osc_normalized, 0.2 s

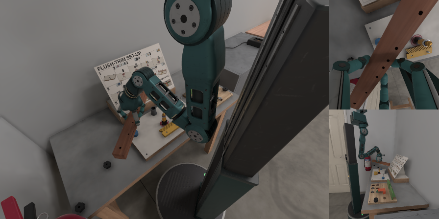R 326 -26 176, 0 1 -100, -98 -21 -1, 46, tips 0 -45 152, 22 12 149, -22 12 149. Base. Camera 17 343 709, 27 -63 -72, -94 -35 -5

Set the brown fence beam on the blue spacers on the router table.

[-0.057, -0.161, -0.031, 0.001, -0.007, -0.211, 0.58, 0.000, 0.000, 0.000, 0.000, 0.000, 0.000, 0.000, 0.000, 0.000, 0.000, 0.000, 0.000]
